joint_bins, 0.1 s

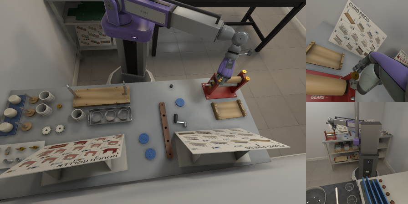R joints -71 93 232 -36 -85 77, 394 676 1036, -1 -1 -100, 99 -10 -1, 25, tips 16 25 121, 24 64 123, 6 66 121, -8 28 65, -17 31 56. Torso joints 696. Base. Camera 933 318 1705, -44 -1 -90, -16 98 7

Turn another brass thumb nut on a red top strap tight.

133 128 116 144 151 86 73 128 128 128 128 127 128 128 127 128 128 128 128 128 128 128 128 128 128 128
